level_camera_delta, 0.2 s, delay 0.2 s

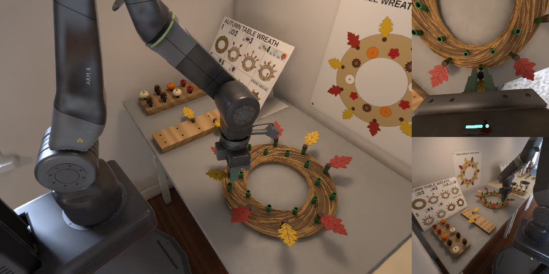R 54 523 424, 0 100 1, 17 1 -98, 13. Base. Camera 618, -2 67 74, 100 3 0

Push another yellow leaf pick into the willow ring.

R499507499500500500497 B500500500
